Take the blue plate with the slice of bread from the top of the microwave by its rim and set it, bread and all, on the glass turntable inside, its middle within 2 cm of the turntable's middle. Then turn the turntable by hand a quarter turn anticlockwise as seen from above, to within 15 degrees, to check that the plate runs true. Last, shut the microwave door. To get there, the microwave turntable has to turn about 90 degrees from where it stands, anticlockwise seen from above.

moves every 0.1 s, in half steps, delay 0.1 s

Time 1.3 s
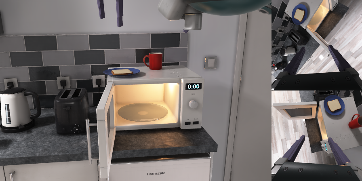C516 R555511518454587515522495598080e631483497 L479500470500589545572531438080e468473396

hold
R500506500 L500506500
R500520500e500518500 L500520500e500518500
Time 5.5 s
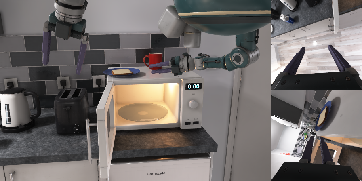C516 R518556540411519541529594519021e599532469 L448530415471589534595531499080e483472342

Re525492517
Re535486530
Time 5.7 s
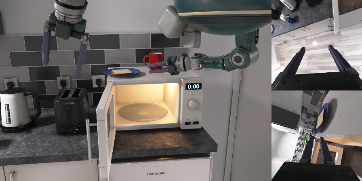C516 R516556541413519546529595514021e602531470 L448530415471589534595531499080e483472342

Re532484533
Re526486531
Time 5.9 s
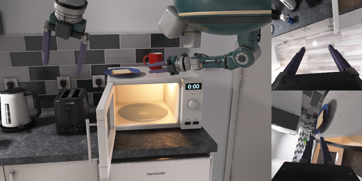C516 R516556541413519546529595514021e605529474 L448530415471589534595531499080e483471342

Re522486527
R492498503493508499500
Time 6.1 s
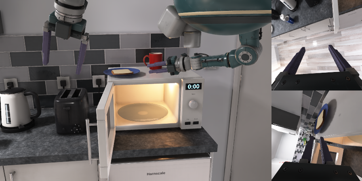C516 R517556541413519546529595514021e607528477 L448530415471589534595531499080e483472342

R478496507487520500500
R474496512482530500500
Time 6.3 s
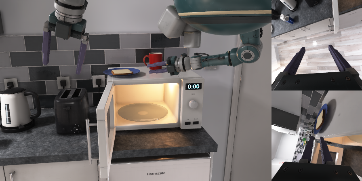C516 R515556541415521549530595510021e609524484 L448530415471589534595531499080e483471342

R480502514479534500500
R482504511479532497500
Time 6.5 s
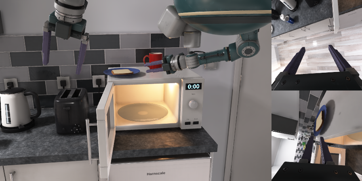C516 R512555542421525557530595500021e608521491 L448530415471589534595531499080e483471342

R476502506477530499500
R474502509477528499500
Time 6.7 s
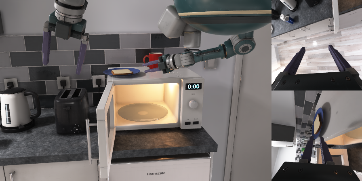C516 R510555543428530563530595489021e603521493 L448530415471589534595531499080e483471342

R472504511477528499500
R467514519481524497500
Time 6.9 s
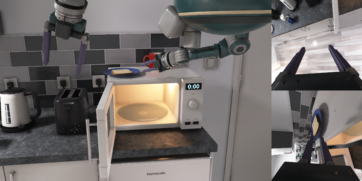C516 R508556545435535568528593478021e598522493 L448530415471589534595531499080e483472342

R461526530486518498500
R464530535492510501500
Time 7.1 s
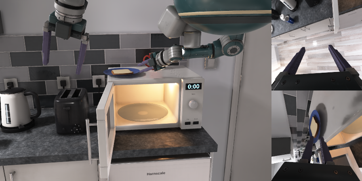C516 R504558547441540570527591470021e590523493 L448530415471589534595531499080e483472342

R474528530
R486520519
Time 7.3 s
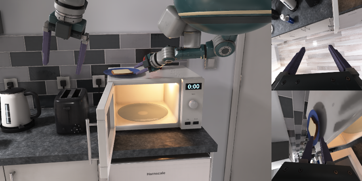C516 R500561551444542571526591467021e585523492 L448530415471589534595531499080e483471342

R493508508
hold
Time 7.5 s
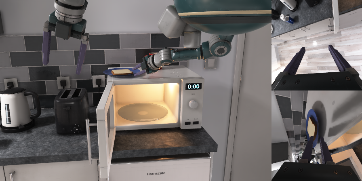C516 R499563552443542571526591467021e584523492 L448530415471589534595531499080e483471342

hold
R497504503
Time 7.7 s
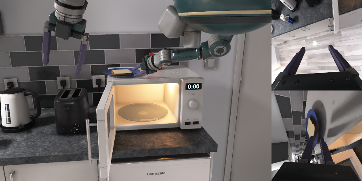C516 R499563552443542571526591467021e584523492 L448530415471589534595531499080e483472342

R495510509
R491512513
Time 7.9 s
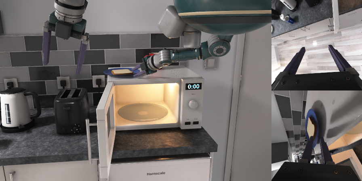C516 R498564553443542571526591467021e582523492 L448530415471589534595531499080e483472342

R487510515
R486508517
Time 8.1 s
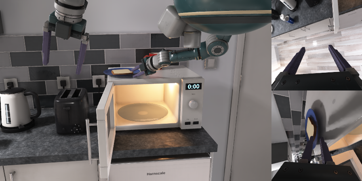C516 R497565555443542571526591467021e580522492 L448530415471589534595531499080e483472342

R486504517
R488504516
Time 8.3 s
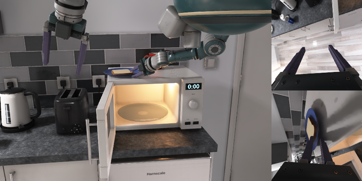C516 R496565556443542571526591467020e578522493 L449530415471589534595531499080e483471342

R488504516
R491504513
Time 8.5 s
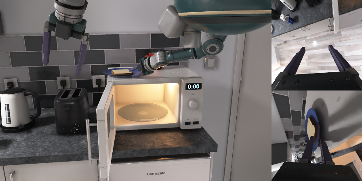C516 R495565557443542571526591467020e576521493 L449530415471589534595531499080e483471342

R491504511
hold
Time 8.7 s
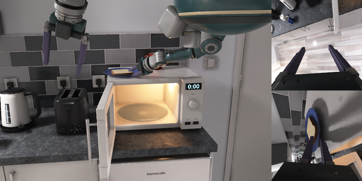C516 R494565558444542571526591467020e575520493 L449530415471589534595531499080e483471342

R498504506500500500500
hold
hold
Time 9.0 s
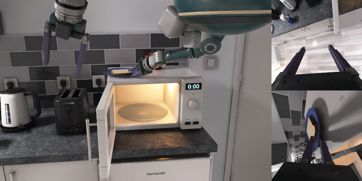C516 R494565558444542571527591467020e575520493 L449530415471589534595531499080e483472342

R498504506500500500480
hold
hold
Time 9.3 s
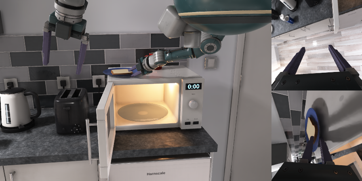C516 R494565558444543571527590467019e575520493 L449530415471589534595531499080e483472342

hold
hold
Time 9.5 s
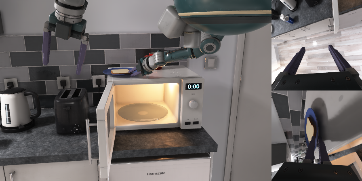C516 R494566559444542571527591467005e574520493 L448530415471589534595531499080e483472342

hold
hold
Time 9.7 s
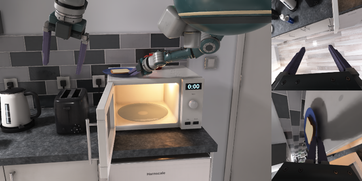C516 R494566559444543571527590466004e574520493 L449530415471589534595531499080e483472342

hold
hold
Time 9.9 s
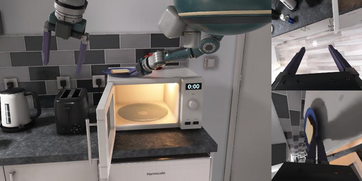C516 R494566559444544570527590466004e574520493 L448530415471589534595531499080e483472342

hold
R500494500
R500484500
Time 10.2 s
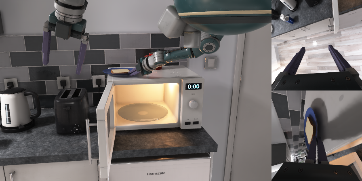C516 R494566559444544570527590466004e574520494 L448530415471589534595531499080e483472342

R500476500
R500468500
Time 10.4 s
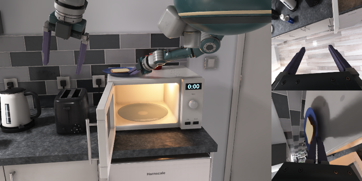C516 R494564559444544570527590466004e575520494 L448530415471589534595531499080e483472342

R500468500
R500476500
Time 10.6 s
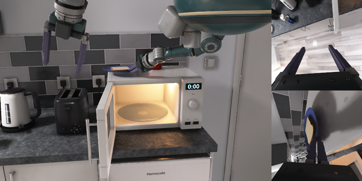C516 R494561559444544570527590466004e576519495 L448530415471589534595531499080e483472342

hold
hold
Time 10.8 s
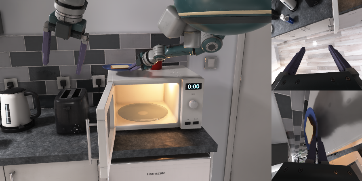C516 R494560558444544570527590466004e577519496 L448530415471589534595531499080e483472342

R500496503503500503500
hold
R500496500503500503500
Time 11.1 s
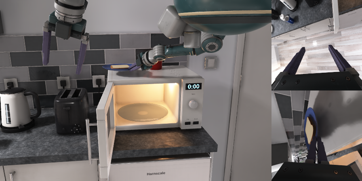C516 R494560559444543570527590466004e577519496 L448530415471589534595531499080e483472342

R505496488
R512496474503500503500
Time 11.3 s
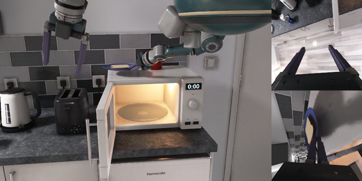C516 R494560558444543571527590466004e578520495 L448530415471589534595531499080e483472342

R521498457
R527500441
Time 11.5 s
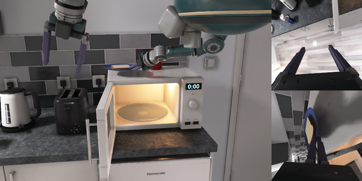C516 R496560555444543571527590467004e581522494 L448530415471589534595531499080e483472342

R533500425
R536500415
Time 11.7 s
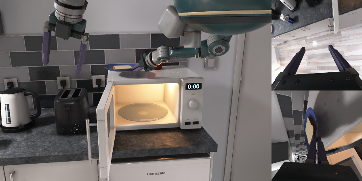C516 R499560548444543571527590467004e587524491 L448530415471590534595531499080e483472342

R539500409
R539500409
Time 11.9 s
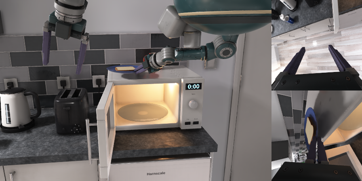C516 R503560539444543571526590467004e592526487 L448530415471590534595531499080e483472342

R540500411e545512463
R540500408
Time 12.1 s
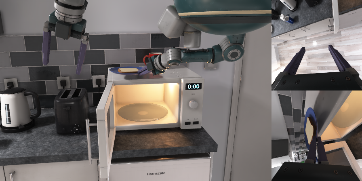C516 R507560529444543571526590467004e597528483 L448530415471590534595531499080e483472342

R540500408
R539500409
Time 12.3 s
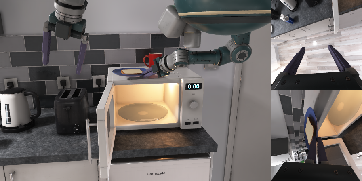C516 R512560519444543571526591467004e602529478 L448530415471590534595531499080e483472342

R535500419
R529500430
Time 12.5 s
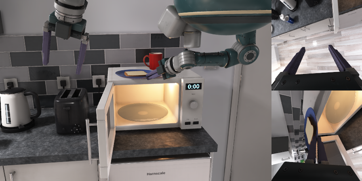C516 R516560510444543571526591467004e605529473 L448530415471590534595531499080e483472342

R522500447
R516500463
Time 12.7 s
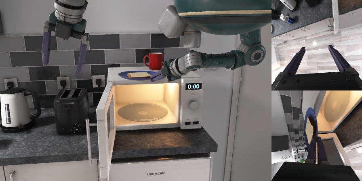C516 R519561503444543571526590467004e608529470 L449530415471590534595531499080e483472342

R509498481
hold
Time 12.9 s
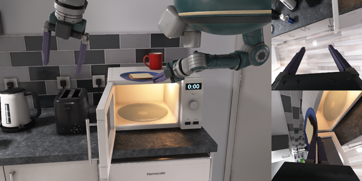C516 R521561500444543571526590467004e609529468 L449530415471590534595531499080e483471342

R499498502
hold
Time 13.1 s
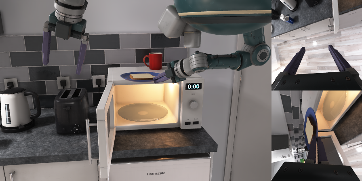C516 R521561500444543571527590467004e609529468 L448530415471589534595531499080e483471342

hold
hold
hold
R499496502
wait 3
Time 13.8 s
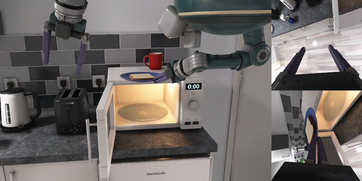C516 R521561500444543571527590467004e609529468 L448530415471589534595531499080e483471342

R500500500503500503500 L500502500
R500506500e499510504 L500508500e500510500
R500516500e499520504 L500518500e500522500
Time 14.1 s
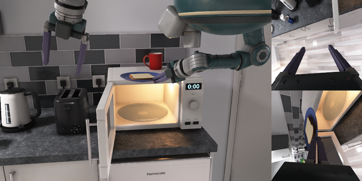C516 R521561500443542571526591467004e609530469 L448530415471589534595531499080e483472342

R499526502e499530502 L500528500e500532500
R500534500e498538499 L499536502e500536500
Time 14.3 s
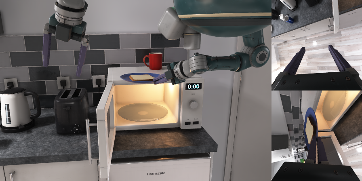C516 R521563500443542571526591467004e608533469 L449533415471589534595531499080e483475342

R500542500e500544497 L500546500e500542500
R500550500e500546497 L500554500e500546500
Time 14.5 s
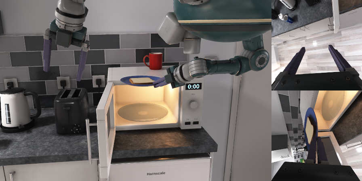C516 R521568500443542571526591467004e608537469 L448537415471590534595531499080e483480342

R500552500e498546499 L499552502e500548500
R500548500e498546499 L500552500e500548500
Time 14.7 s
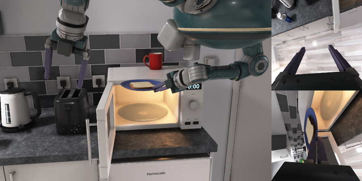C516 R521574500443542571526591467004e608542469 L448543415471590534595531499080e483485342

R499542502e498544499 L500544500e500544500
R499540502e498542499 L500542500e500542500
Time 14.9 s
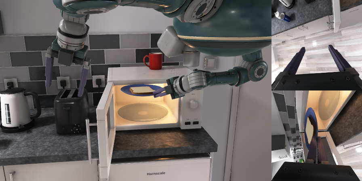C516 R520579500443542571526591467004e608547469 L448549415471589534595531499080e483490342

R500538500e500542500 L500540500e500542500
R500540500e500542500 L499542502e500542500
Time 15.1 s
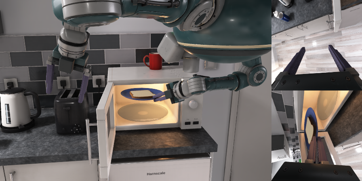C516 R520584500443542571526591467004e608552469 L449553415471590534595531499080e483494342

R502538501e500542500 L499542502e500542500
R500540503e500542500 L500544500e500542500
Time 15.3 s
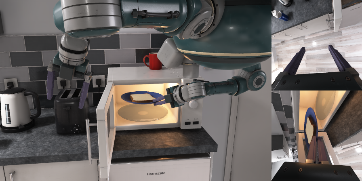C516 R520588500443542571526591467004e608556469 L448558415471589534595531499080e483499342

R499538502e500542500 L500540500e500542500
R500538500e498542499 L500538500e501542498
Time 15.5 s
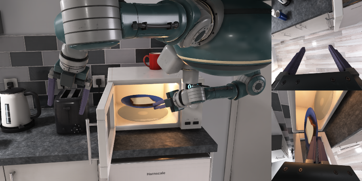C516 R521593500443542571526591467004e608560469 L448562415471589534595531499080e483503342

R500538500e500542497 L500542500e500542500
R500538500e501542498 L500542500e500542500
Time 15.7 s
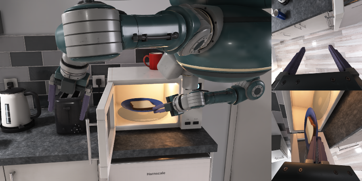C516 R521597500443542571526591467004e608565469 L448566415471589534595531499080e483507342

R499538502e500542500 L500542500e500542500
R500538500e500542500 L500540500e500542500
